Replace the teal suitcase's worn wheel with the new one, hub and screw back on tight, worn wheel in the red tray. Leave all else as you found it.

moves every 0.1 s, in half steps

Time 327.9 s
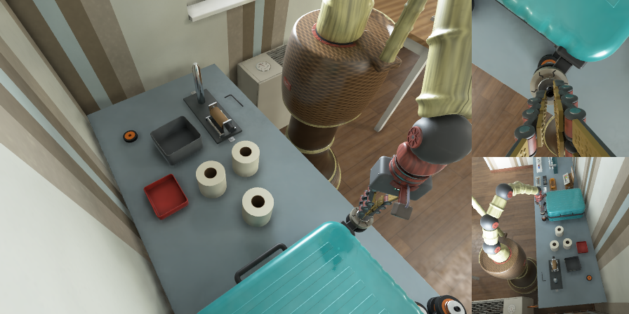C555 R579650315500600500405500530008e585512395

hold
hold
R499486503
R500474500500504500500
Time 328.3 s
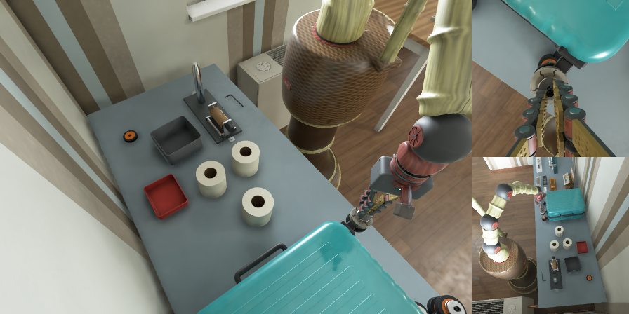C555 R579648315500600500404500530008e585512396

R496462483500518500500
R491462463500536500500
R482472443500548500500
R478484429500556500500
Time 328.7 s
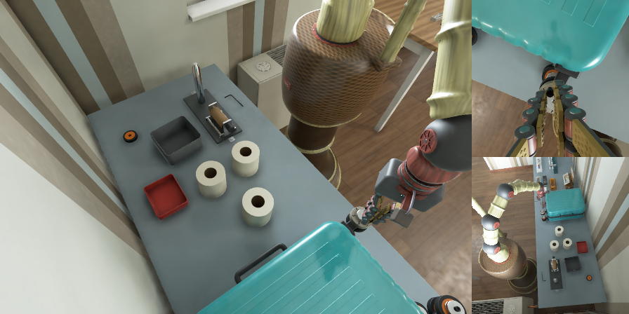C555 R577642305500600501416500555008e584513394

R476494422500558500500
R478496421498558501500
R478498426497558502500
R480500428497558502500
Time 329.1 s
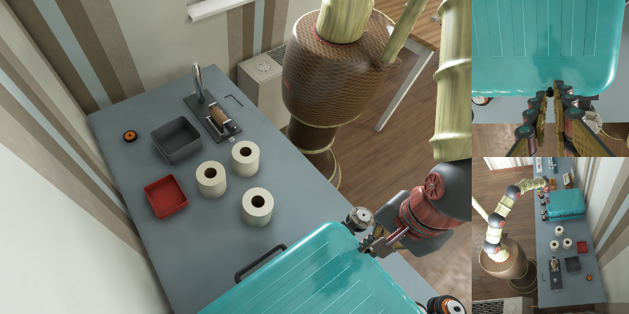C555 R571642288500600501447499585008e582525384

R480510432498556501500
R483520440497550499500
R488522463497532499500
R496516486498514501500
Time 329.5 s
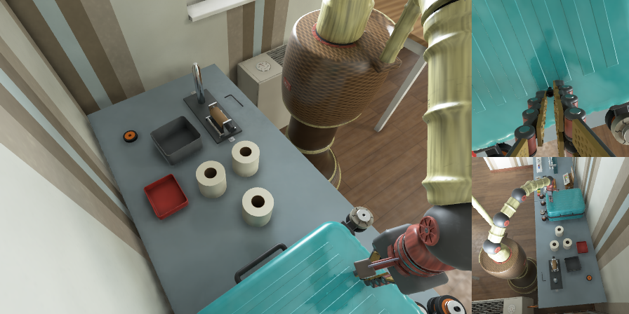C555 R568647276500600501475499597008e579538375

R501506502
R503502505
hold
R502500503500498500510
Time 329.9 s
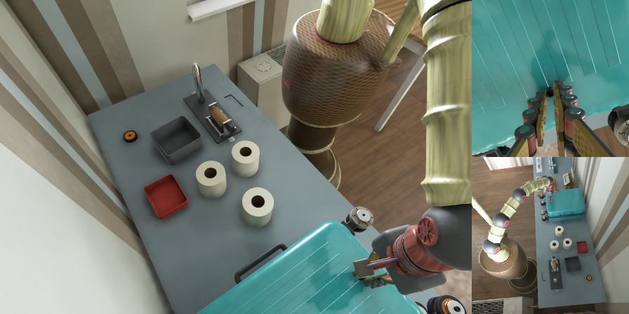C555 R568648277500600500476500597008e579539375

R501500502500500500508
hold
hold
hold
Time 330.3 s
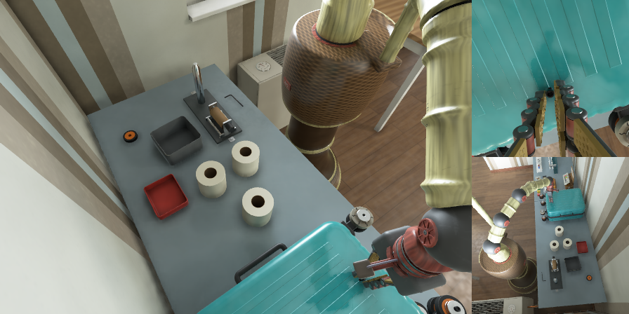C555 R568648276500600500476500597013e579540374

hold
hold
hold
R502494506
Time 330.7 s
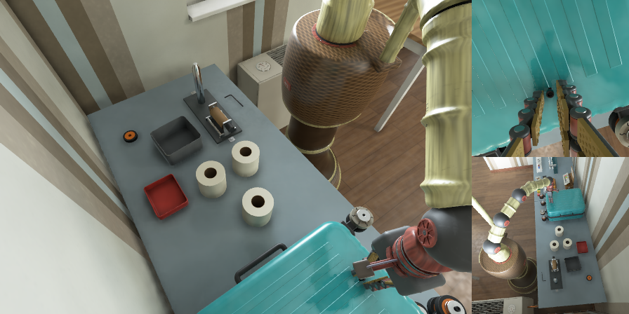C555 R568648276500600500476500597016e579540375

hold
hold
R501490502
R502482503
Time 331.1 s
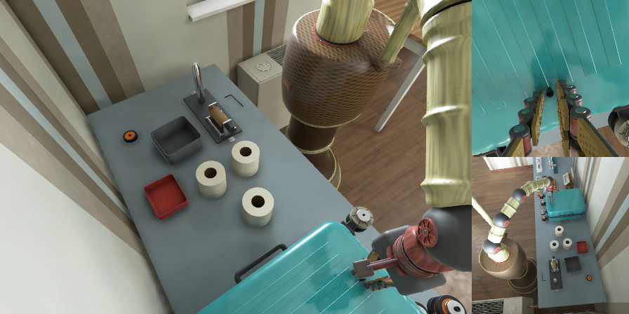C555 R568648276500600500476500597016e579540375

R500476504
R503474508500502500530
R507474526500516500500
R515476545500532500500
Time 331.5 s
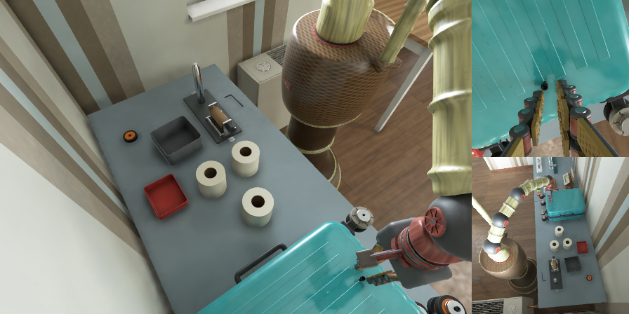C555 R569643280500600500483500599016e580535377

R519482564500544500500
R522488571500550500500
R523494576500552500500
R522496574500552500500
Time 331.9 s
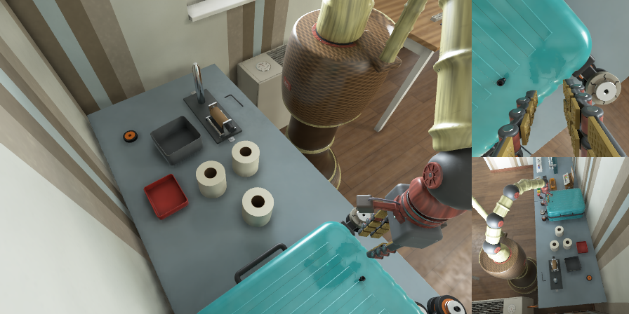C555 R573642294500600499520501598037e582522386

R522498574500552500500
R523500573502552499500
R522504571503550501500
R519508564503546501500
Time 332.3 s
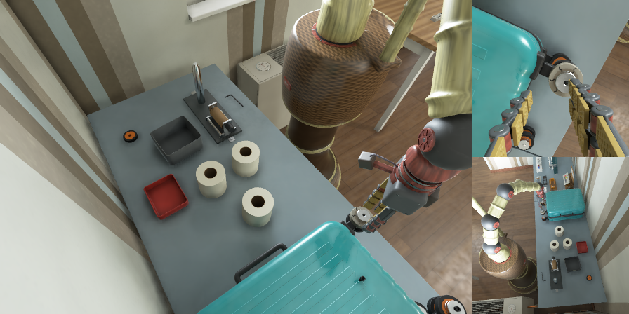C555 R578643309500600499555501584046e584513394

R514512543502530499500
R506512525
R502508511500502500500
R500504504
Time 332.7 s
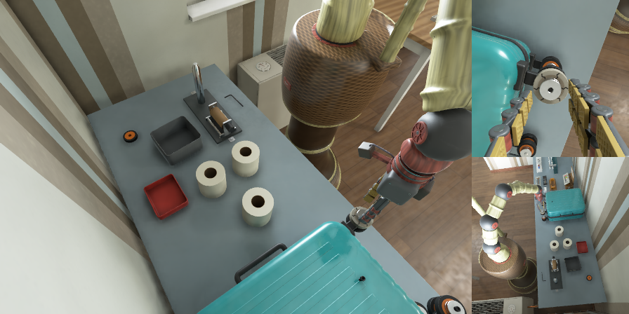C555 R579646313500600499563501578046e585511396

Re501504480
hold
hold
hold
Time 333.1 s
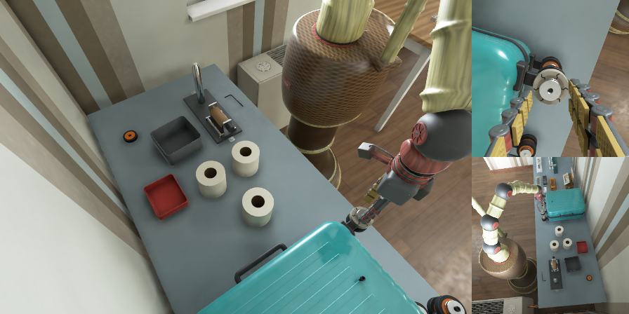C555 R579646313500600500562500578046e585511396

R501518502
R503538501500500500476
R504538502
R503518501
